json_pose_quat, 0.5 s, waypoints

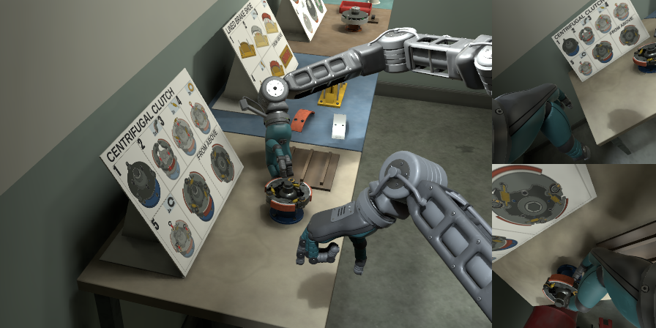R 498 -276 71, -10 99 -8, 0 -8 -100, 21, tips 15 21 124, 15 72 125, 7 43 74, -10 40 66. L 468 118 159, 0 0 -100, -95 30 0, 56, tips 15 2 124, 15 -95 126, 6 -43 74, -10 -40 66. Base. Camera 656 793 802, -6 -84 -55, -100 7 1
{"right": {"position": [0.498, -0.276, 0.071], "rotation": [0.676, -0.735, -0.036, 0.036], "gripper": 0.021, "thumb": [0.015, 0.021, 0.124], "index": [0.015, 0.072, 0.125], "middle": [0.007, 0.043, 0.074], "ring": [-0.010, 0.040, 0.066]}, "left": {"position": [0.468, 0.118, 0.159], "rotation": [0.001, -0.592, 0.806, 0.002], "gripper": 0.056, "thumb": [0.015, 0.002, 0.124], "index": [0.015, -0.095, 0.126], "middle": [0.006, -0.043, 0.074], "ring": [-0.010, -0.040, 0.066]}, "base": [0.000, 0.000, 0.000]}

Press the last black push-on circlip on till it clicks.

{"right": {"position": [0.501, -0.277, 0.072], "rotation": [0.676, -0.736, -0.036, 0.035], "gripper": 0.018, "index": [0.016, 0.066, 0.124]}, "left": {"position": [0.469, 0.118, 0.159], "middle": [0.006, -0.044, 0.074]}}
